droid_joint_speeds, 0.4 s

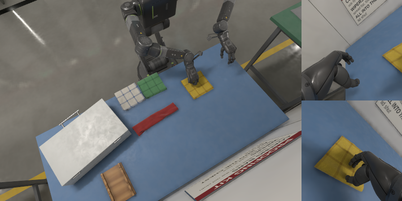R joints 95 12 -112 79 62 -59 80, 580 -13 869, -6 -1 -100, 100 0 -6, 34, tips 15 23 125, 24 72 125, 6 71 125, -10 40 66, -21 39 60. L joints 112 46 -121 103 41 -48 84, 608 225 991, 31 1 -95, -95 -1 -31, 60, tips 15 -10 124, 24 -84 125, 6 -84 125, -10 -40 66, -22 -39 59. Torso joints 290. Base. Camera 1022 -525 2019, -36 13 -92, 47 88 -6

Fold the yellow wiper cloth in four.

[0.04, 0.22, -0.02, 0.43, -0.16, -0.10, 0.23, 0.64, 0.000, 0.000, 0.000, 0.000, 0.000, 0.000, 0.000, 0.000, 0.000, 0.000, 0.000, 0.000, 0.000, 0.000, 0.000, 0.00, 0.00, 0.00, 0.00, 0.00, 0.00, 0.00, 0.37, 0.000, 0.000, 0.000, 0.000, 0.000, 0.000, 0.000, 0.000, 0.000, 0.000, 0.000, 0.000, 0.000, 0.000, 0.000, 0.000, 0.000, 0.000, 0.000]
